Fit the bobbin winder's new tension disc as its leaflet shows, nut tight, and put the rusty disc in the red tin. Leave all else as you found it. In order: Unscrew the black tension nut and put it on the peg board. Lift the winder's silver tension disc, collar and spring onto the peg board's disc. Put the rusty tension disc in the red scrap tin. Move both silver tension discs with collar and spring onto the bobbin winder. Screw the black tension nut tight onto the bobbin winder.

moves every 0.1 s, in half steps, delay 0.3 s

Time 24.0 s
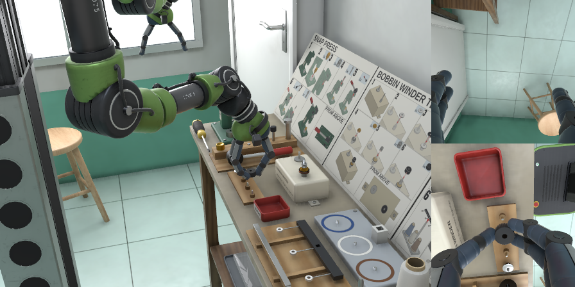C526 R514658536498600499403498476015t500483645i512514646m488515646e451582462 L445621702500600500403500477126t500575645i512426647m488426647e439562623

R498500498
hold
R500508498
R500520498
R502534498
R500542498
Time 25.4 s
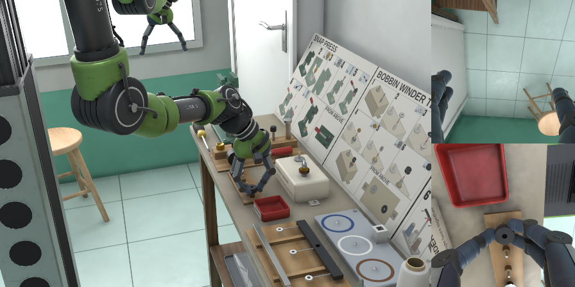C526 R514668536498600499403498476015t500483645i512514646m488515646e453582464 L445621702500600500403500477126t500575645i512426647m488426647e439562623

hold
Rt500509497i500494498m500491497
Rt500503499i500498499m500497499
Rt500499500i500501500m500501500
Rt500498500i500502500m500502500
Rt500497500i500503500m500503500
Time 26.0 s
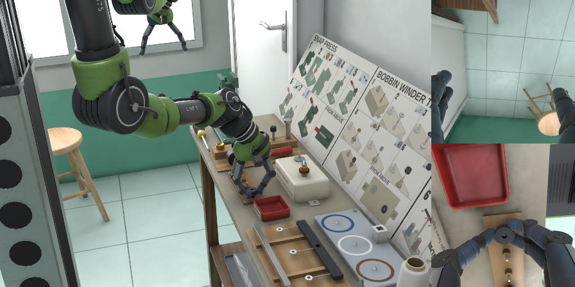C526 R514669536498600499403498476016t500483645i512515646m488516646e453582465 L445621702500600500403500477126t500575645i512426647m488426647e439562623

Rt500496500i500504500m500504500
Rt500496500i500506500m500505500
hold
Rm500502500
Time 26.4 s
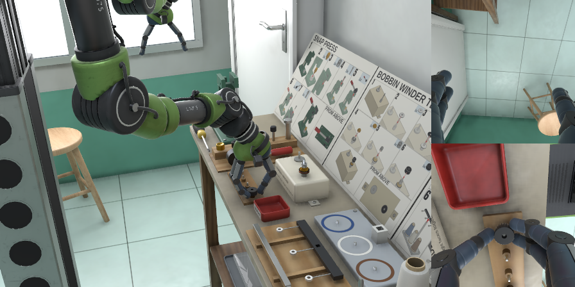C526 R514669535498600499403498476022t500479645i512518646m488519647e453582464 L445621702500600500403500477126t500575645i512426647m488426647e439562623

hold
R500496498
R498488498i500500501
R498476498
R498462498
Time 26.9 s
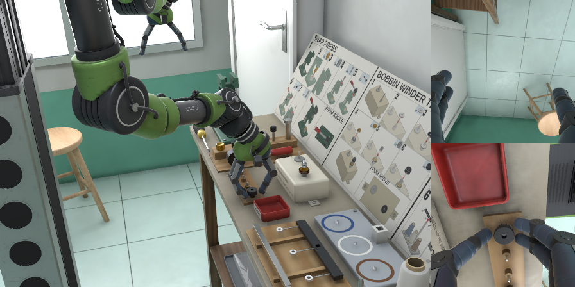C526 R514669535498600499403498476029t500477645i512522646m488522647e453582464 L445621702500600500403500477126t500575645i512426647m488426647e439562623

R500450498
R502436498
R508426500
R527418500
